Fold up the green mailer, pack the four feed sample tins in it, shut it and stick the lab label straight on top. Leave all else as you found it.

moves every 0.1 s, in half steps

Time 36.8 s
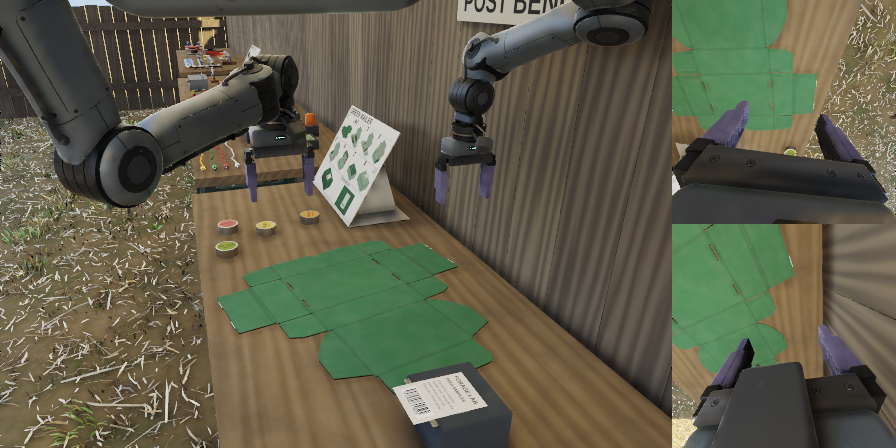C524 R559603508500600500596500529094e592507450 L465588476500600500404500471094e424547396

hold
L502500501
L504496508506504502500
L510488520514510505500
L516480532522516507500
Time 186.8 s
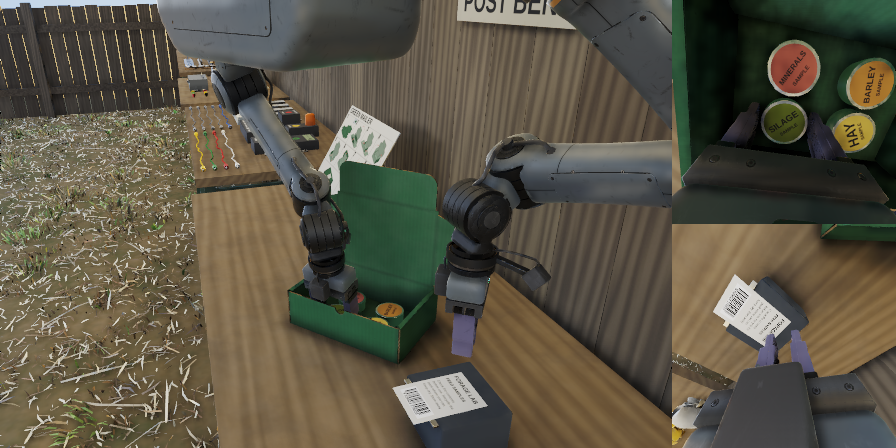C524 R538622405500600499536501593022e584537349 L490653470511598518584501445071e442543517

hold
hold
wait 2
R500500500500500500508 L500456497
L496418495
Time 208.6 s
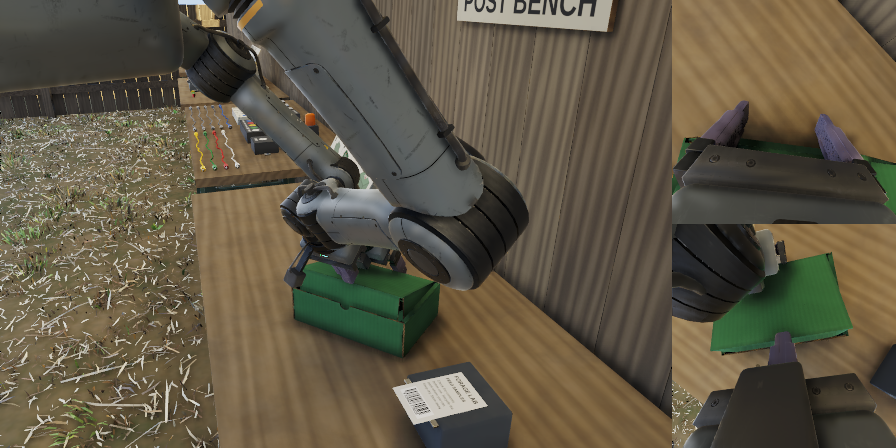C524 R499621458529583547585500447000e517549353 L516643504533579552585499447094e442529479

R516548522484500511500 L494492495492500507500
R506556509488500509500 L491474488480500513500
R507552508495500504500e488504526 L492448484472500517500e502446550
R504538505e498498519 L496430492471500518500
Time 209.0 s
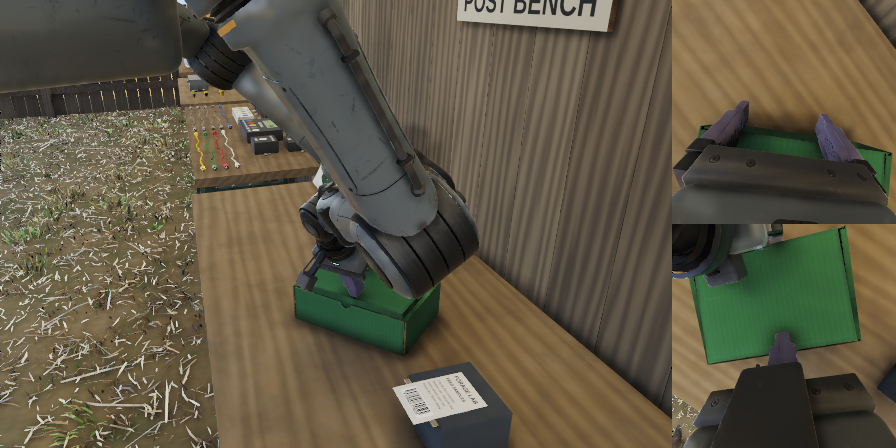C524 R500632461524589539585500447000e510553358 L514637502526587541585500447094e442523485

R502524501 L501424498470500520500
R500512500 L502432501471500518500
L502456501482500511500
hold
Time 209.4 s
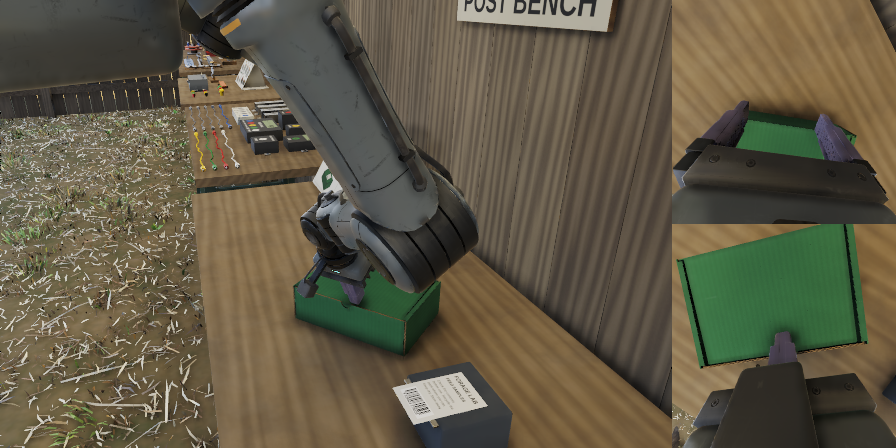C524 R501635461524589539585500447000e510553359 L514623502515596524585500447094e443513492

hold
hold
R496466492 L502500501499500502460
R498434483497500500540 L500500500499500502460
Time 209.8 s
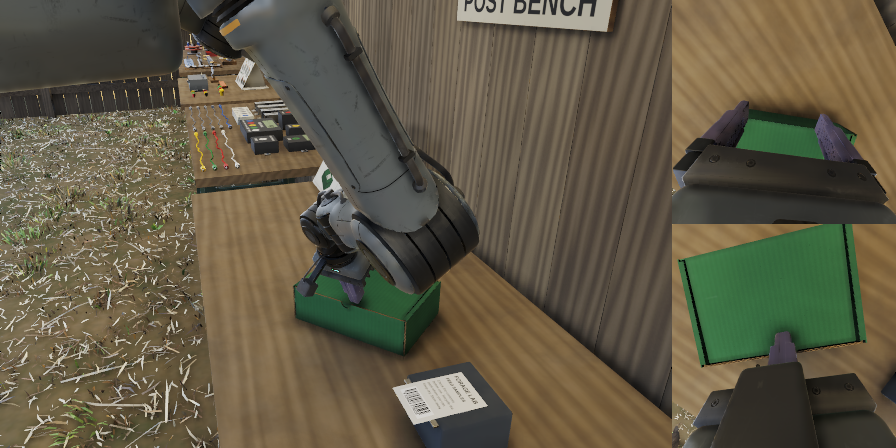C524 R500632460524589539585500448000e510553357 L514623502514596523585500447094e444513491

R530444467488500506540 L501500498500500500460
R565476454479500511540
R584492446474500515540e479514491
R588494441472498517540e484508515 L500500500500500500460
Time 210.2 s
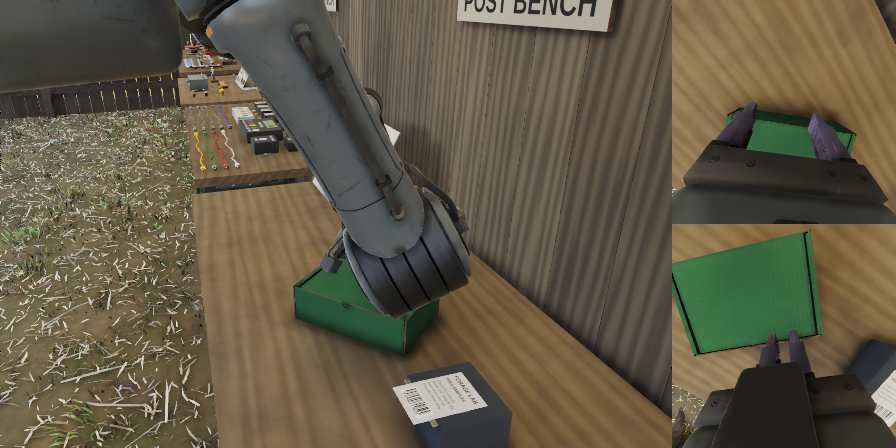C524 R512624451517595527585499448025e507555352 L514623502514596523585500447067e444513491

R588494441472498517540e490502533 L502498501500500500473
R581494443472500517540e502492544
R564494456478500513540e512486544 L500500500
R549496469484500511500
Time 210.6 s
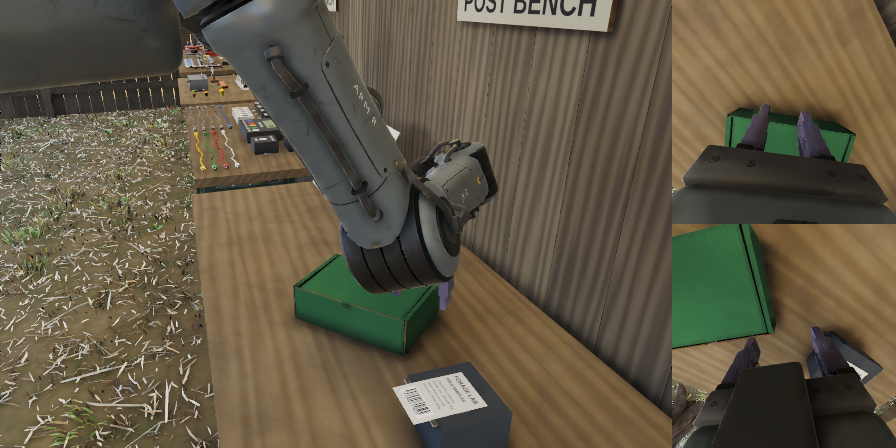C524 R529623439505599509586500449082e508554359 L514623502514596523585500447040e444513491

R539498475487500508500
R536496479488498506500e557460521
R526496482491500506500e566454510
R517498488e535474504
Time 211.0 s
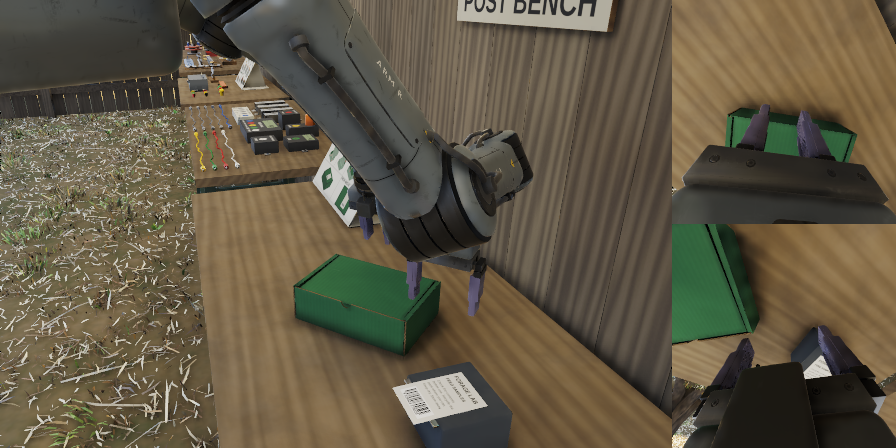C524 R537622434500600501586500449094e517547363 L514623502514596523585500447040e444513491

hold
hold
hold
hold
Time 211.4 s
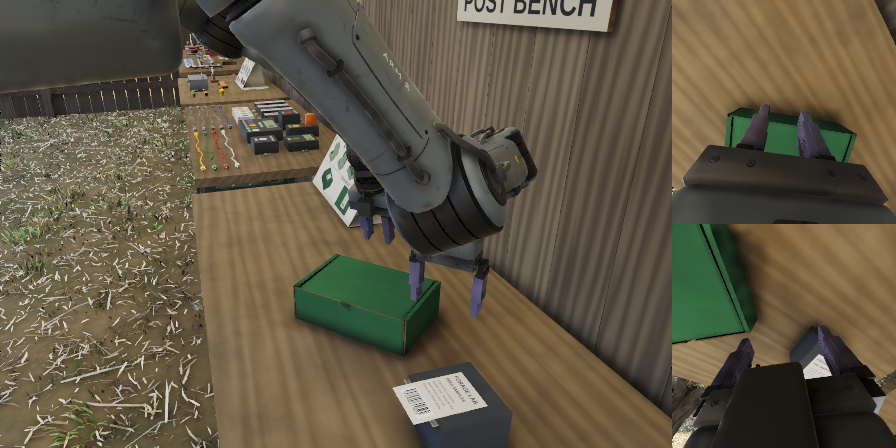C524 R537622434500600500586500448094e518546363 L514623502514596523585500447040e444513491

hold
hold
hold
R502500501 B500498501
B499488507
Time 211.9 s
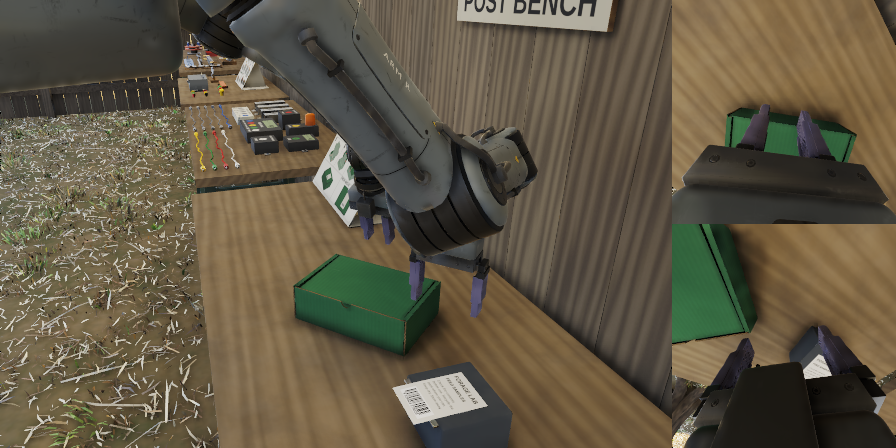C524 R537622434500600500586500449094e518546363 L514623502514596523585500447040e444513491

B496473516
B494460524
B494455526
B495461523
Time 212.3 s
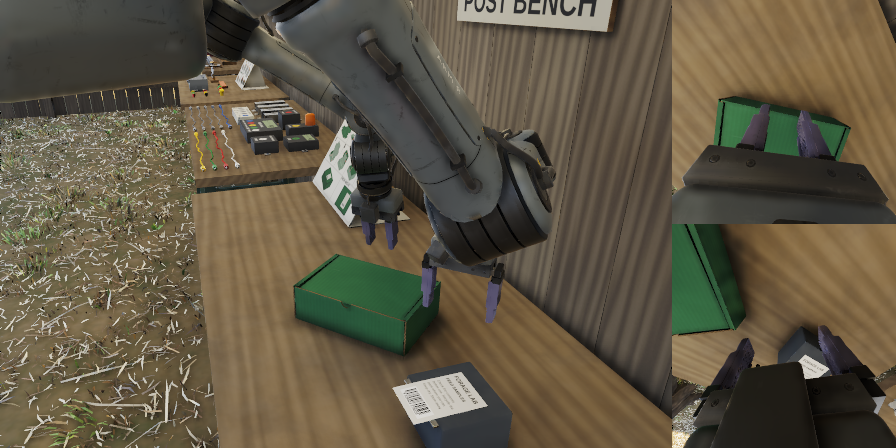C524 R542622428500600500589500454094e528546357 L515623495513596524588500453040e446513480

B496474516
L496500505500500500500
hold
hold
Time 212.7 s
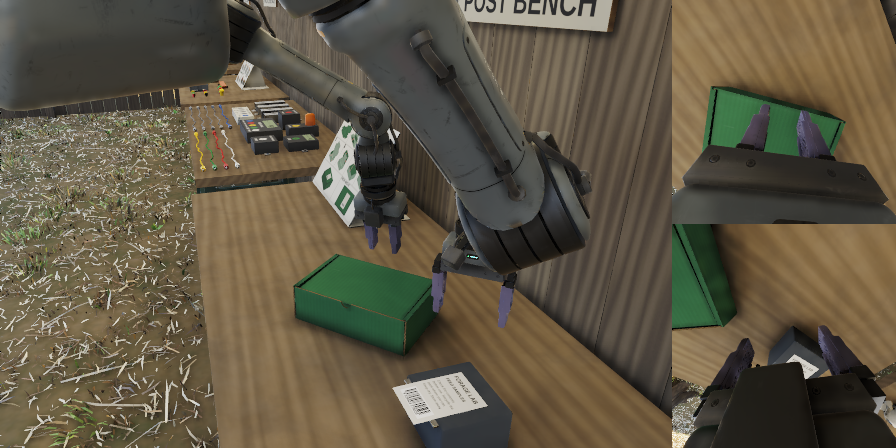C524 R544622426500600500590500457094e533546354 L516623492512596524589500455040e446513475

R500500500
hold
hold
hold
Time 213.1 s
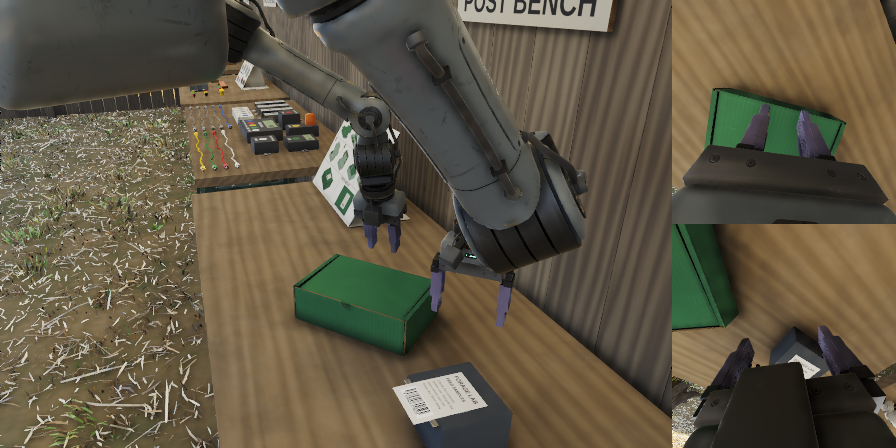C524 R544622427500600500590500457094e532546354 L516623492512596524589500455040e446513475

L495504456500492487500
L491508413499486472500
L487512395498484466500
L490510394498482466500
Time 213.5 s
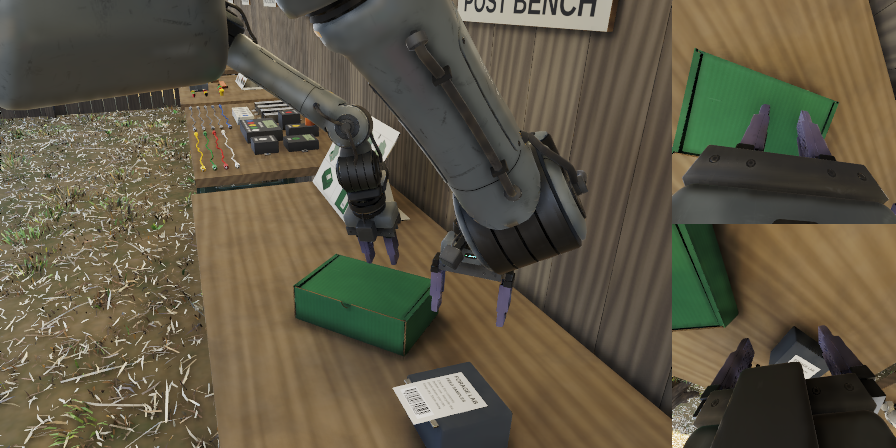C524 R544622426500600500590500457094e533546354 L514625477526593525592485463040e437516480

L493508394495482466500
L490508394495484466500
L489510396495484466500e483530489
L490512394493486467500
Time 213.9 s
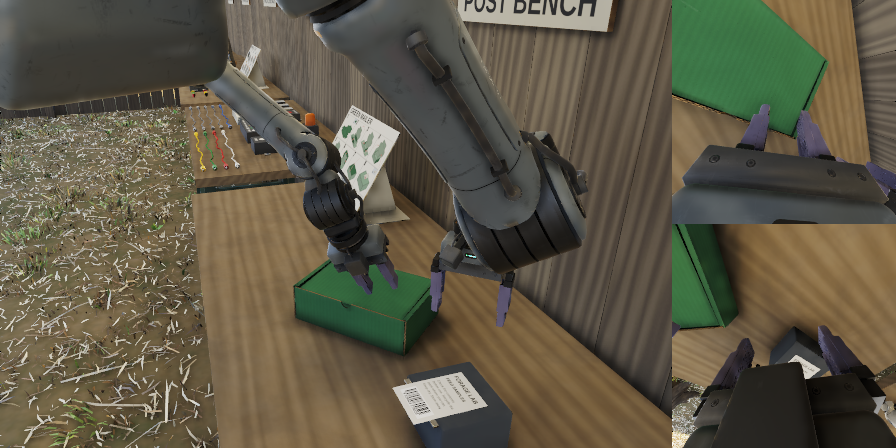C524 R544622427500600500590500457094e533546354 L512626454545585528589460476040e431524479

L491510393491486466500
L488510393489486464500
L490508394489488464500
L491508396491488466500e562522434
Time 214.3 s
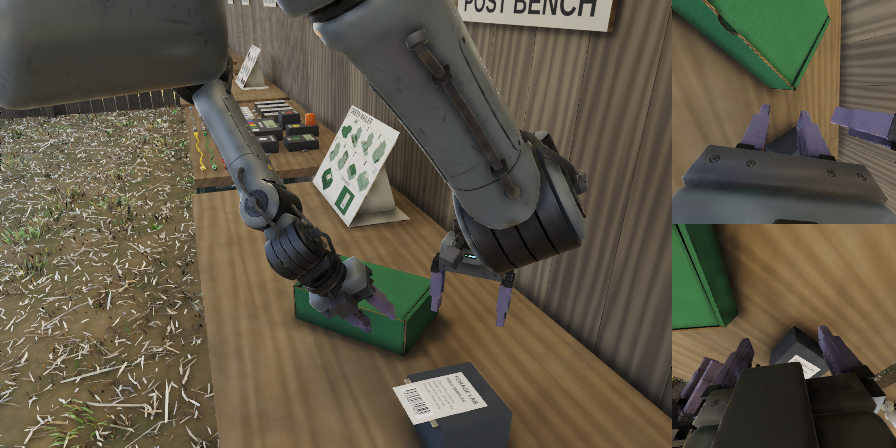C524 R544622426500600500590500457094e533546354 L509629430563573527577437489040e435530472

L493508397488488466500e560530418
L495508398485490466500e526554409
L492510398485492466500e481586400
L489508399485492466500e455596388
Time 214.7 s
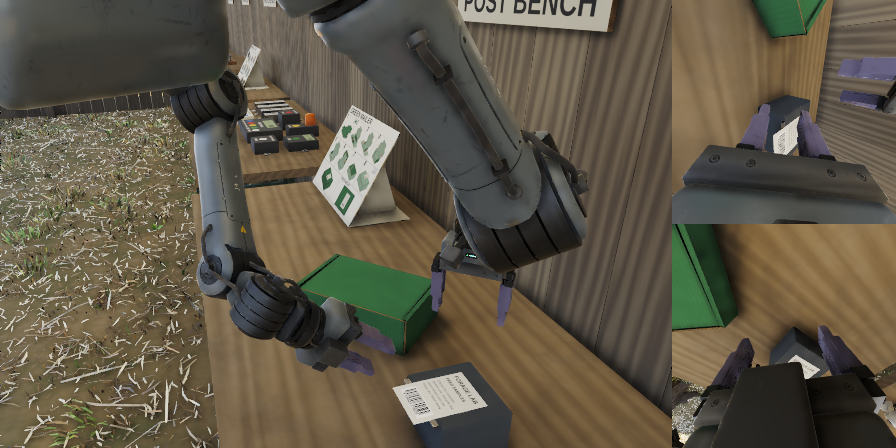C524 R544622427500600500590500457094e533546354 L508631407577558526560420501040e440542452

L488506400485492466500e448584380
L492506408487492468500e443568376
L495504441493494480500e457542415
L496500479499498492500
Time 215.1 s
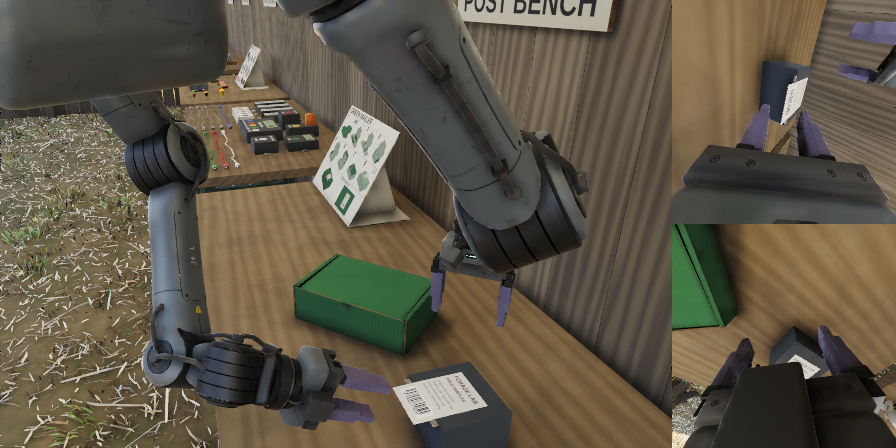C524 R544622426500600500590500457094e533546354 L505632388586543526542410512040e430556429

hold
L502500504
L503502500
L522510504e494504495
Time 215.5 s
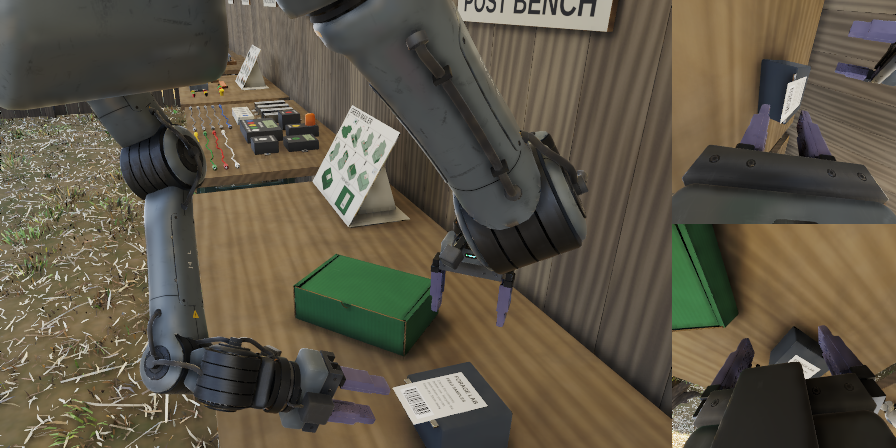C524 R544622426500600500590500457094e533546354 L505632388587542526541409511040e429557428

L547518511497500500500e487508488
L555516514e490506487
L548508514e497502490
L533498510e500502497
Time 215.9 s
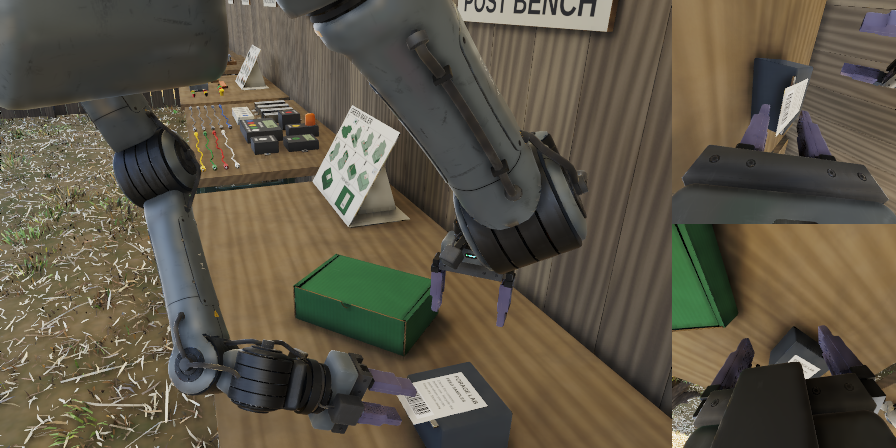C524 R544622426500600500590500457094e532546354 L516635391587542526541409513040e428558425

L520492507e499500502
L508494503e499500502
hold
hold
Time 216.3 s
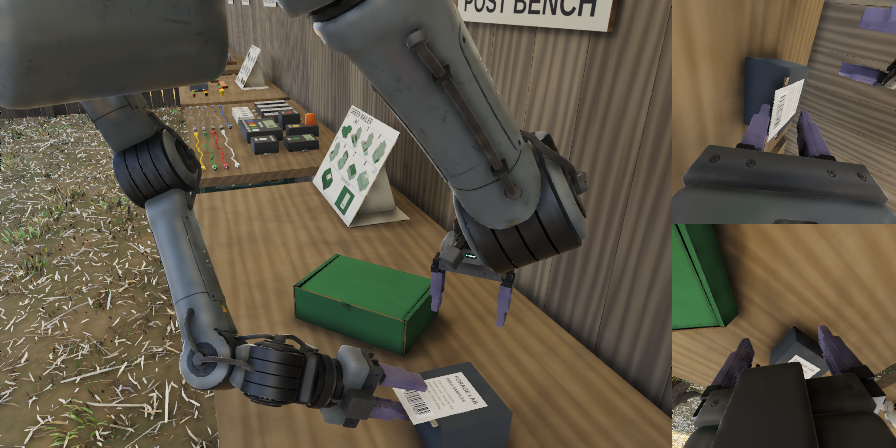C524 R544622426500600500590500457094e532546354 L519634392587543525541410513040e427558425

L500500500500500500460
hold
hold
hold
hold
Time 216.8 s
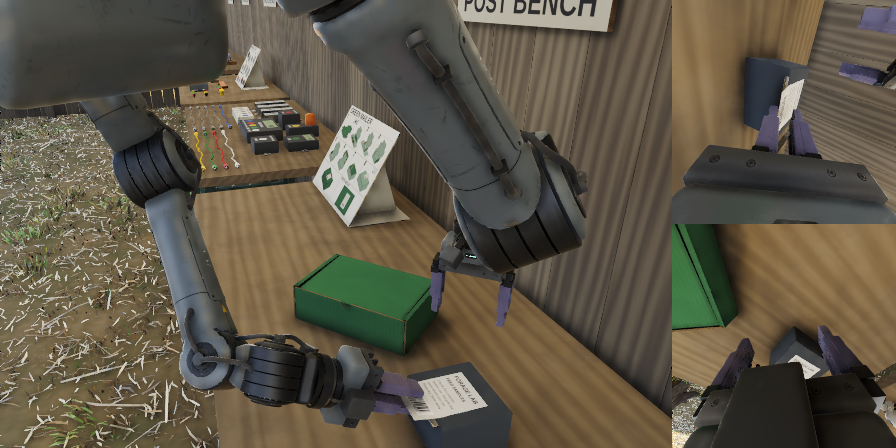C524 R544622426500600500590500457094e532546354 L519634392587543525541409513012e427558425

hold
hold
hold
hold
